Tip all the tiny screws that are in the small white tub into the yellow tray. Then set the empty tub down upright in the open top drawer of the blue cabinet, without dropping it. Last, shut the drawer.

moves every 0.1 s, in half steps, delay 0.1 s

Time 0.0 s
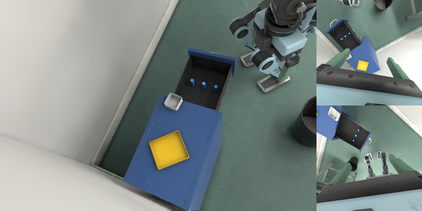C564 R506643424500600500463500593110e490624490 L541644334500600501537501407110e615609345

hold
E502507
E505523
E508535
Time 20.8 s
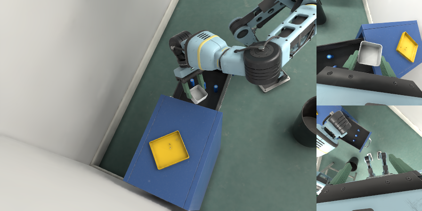C564 R506643424499600500463500593110e490624490 L493727357517580443421476444059e541658343

L519532525501514471500e477516524
L516536521501512476500e478524522
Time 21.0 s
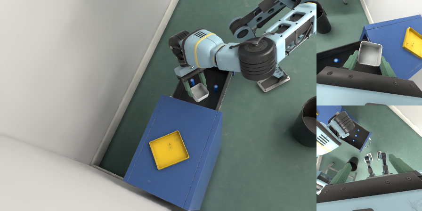C564 R506643424499600500463500593110e490624490 L495731361524578442414489450059e537659347

L510530516502510483500e486518515
L506520510501506489500
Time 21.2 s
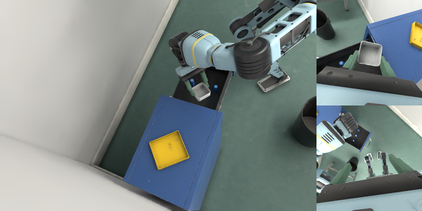C564 R506643424500600500463500593110e490624490 L497735363528576441412497454059e535662349

L504510504
L502504501501500498500
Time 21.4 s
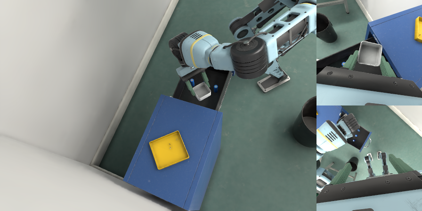C564 R506643424499600500463500593110e490624490 L497736363529575441411499455059e534662350

hold
hold
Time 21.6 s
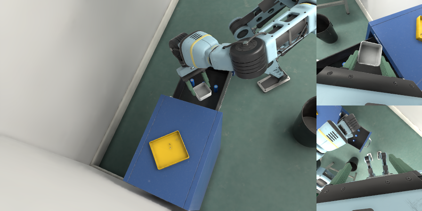C564 R506643424499600500463500593110e490624490 L497737363530575441411500455059e534663350

L501512498
L501526498
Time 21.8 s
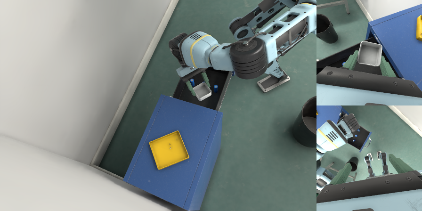C564 R506643424500600500463500593110e490624490 L497737363530575441411500455059e534663350

L502546496
L500560496
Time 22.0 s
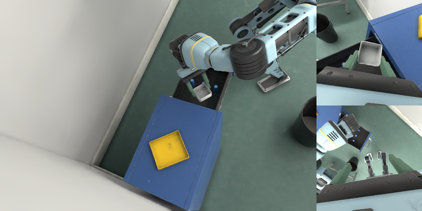C564 R506643424500600500463500593110e490624490 L498740363530575441411500455059e534666350

L500576496
L500582496e491546513
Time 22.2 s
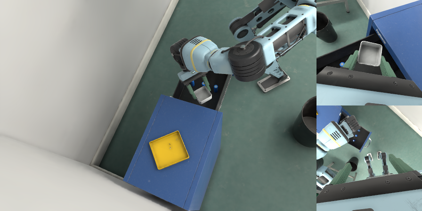C564 R506643424500600500463500593110e490624490 L498746363530575441411500455059e534668350

L501580498e492544516
L500574500e495542515
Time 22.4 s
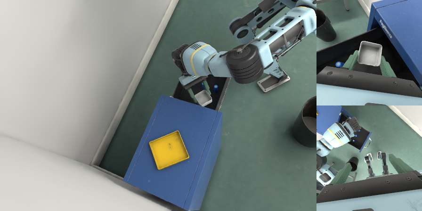C564 R506643424500600500463500593110e490624490 L498757362530575441411500455059e532676353

L500560500e495536515
L500546500
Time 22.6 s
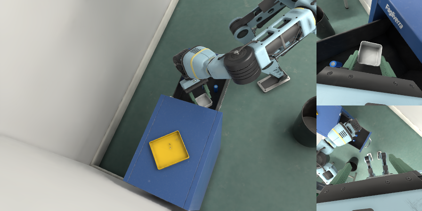C564 R506643424499600500463500593110e490624490 L498765362530575441411500455059e531681355

L500530500
L500518500
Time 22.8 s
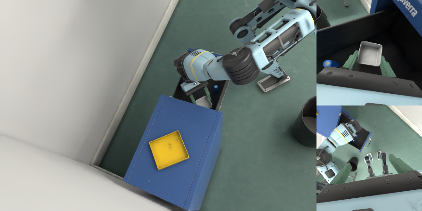C564 R506643424499600500463500593110e490624490 L498769362530575441411500455059e531683356

hold
hold
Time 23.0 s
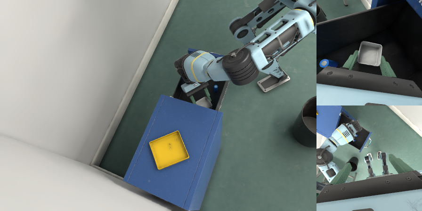C564 R506643424499600500463500593110e490624490 L498770362530575441411500455059e531683356

hold
L500502500
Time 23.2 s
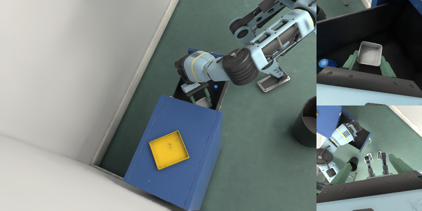C564 R506643424499600500463500593110e490624490 L498770362530575441411500455059e531684356

L500506500
L500510500
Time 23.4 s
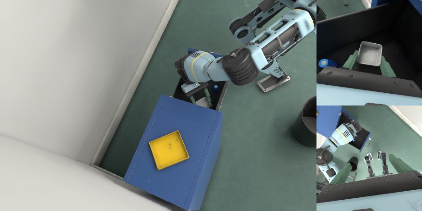C564 R506643424499600500463500593110e490624490 L498771362530575441411500455059e531684356

L500512500
L500512500
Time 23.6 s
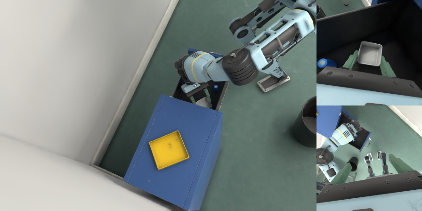C564 R506643424500600500463500593110e490624490 L498772362530575441411500455059e531684356

L500512500
L500510500
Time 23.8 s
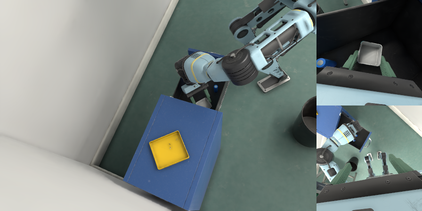C564 R506643424500600500463500593110e490624490 L498773362530575441411500455059e531686357

L500500500
hold
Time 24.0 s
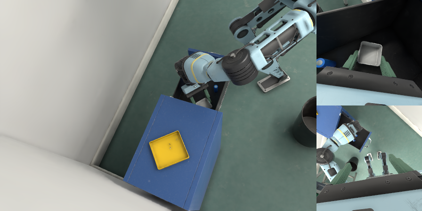C564 R506643424499600500463500593110e490624490 L498773362530575441411501455060e531686357

hold
hold
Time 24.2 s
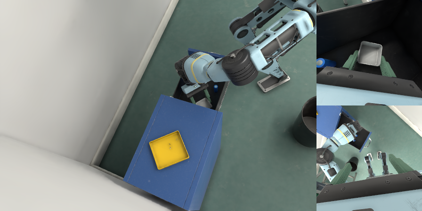C564 R506643424500600500463500593110e490624490 L498773362530575441411500455059e531686357

hold
hold
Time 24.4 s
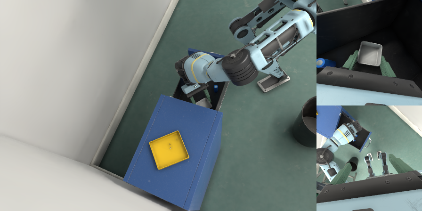C564 R506643424500600500463500593110e490624490 L498773362530575441411500455059e531686357

L500500500500500500515
hold
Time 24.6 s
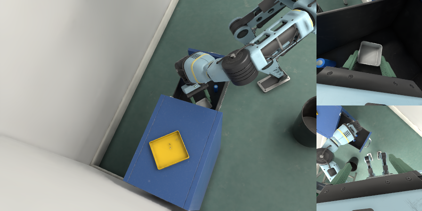C564 R506643424500600500463500593110e490624490 L498773362530575441411500455059e531686357

hold
hold
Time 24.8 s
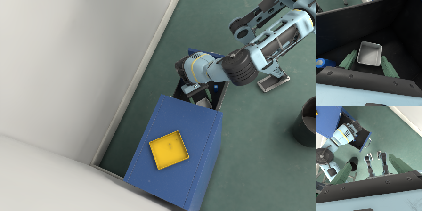C564 R506643424500600500463500593110e490624490 L498773362530575441411500455075e531686357

L500496500
L500490500
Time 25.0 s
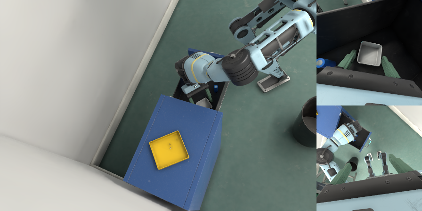C564 R506643424500600500463500593110e490624490 L498773362530575441411500455074e531685357

L500476500
L500458500
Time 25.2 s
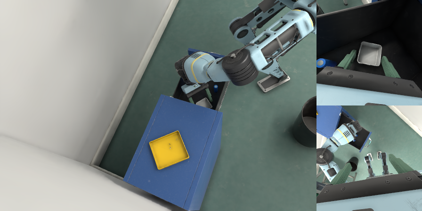C564 R506643424500600500463500593110e490624490 L498772362530575441411500455074e531685356

L500440500
L500422500
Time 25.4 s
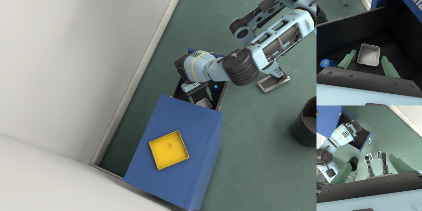C564 R506643424500600500463500593110e490624490 L498768362530575441411500455074e532682355

L502416501e507444481
L502422501e507446486
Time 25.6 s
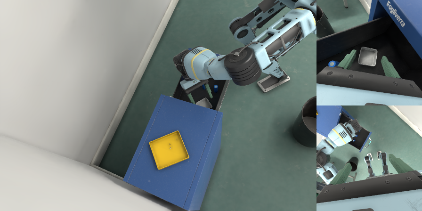C564 R506643424500600500463500593110e490624490 L498757362529576441411500455074e533674352

L500436500e507458490
L500454500
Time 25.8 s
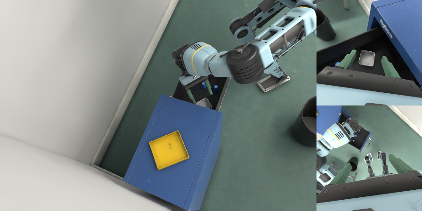C564 R506643424500600500463500593110e490624490 L498749362529576441411500455074e534669350

L500474500
hold
